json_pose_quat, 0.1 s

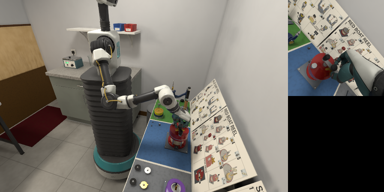R 508 -413 172, -1 -1 -100, 99 11 -1, 16, tips 14 25 124, 15 69 126, 6 43 71, -9 40 63, -22 39 56. Base. Camera 334 -1015 712, -6 86 -51, 100 8 2
{"arm": {"position": [0.508, -0.413, 0.172], "rotation": [0.001, 0.668, 0.744, -0.008], "gripper": 0.016, "thumb": [0.014, 0.025, 0.124], "index": [0.015, 0.069, 0.126], "middle": [0.006, 0.043, 0.071], "ring": [-0.009, 0.040, 0.063], "little": [-0.022, 0.039, 0.056]}, "base": [0.000, 0.000, 0.000]}

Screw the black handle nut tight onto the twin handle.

{"arm": {"position": [0.508, -0.412, 0.173], "rotation": [-0.001, 0.484, 0.875, -0.003], "thumb": [0.015, 0.025, 0.124], "index": [0.016, 0.068, 0.126], "middle": [0.006, 0.043, 0.073], "ring": [-0.009, 0.040, 0.065], "little": [-0.021, 0.039, 0.057]}}
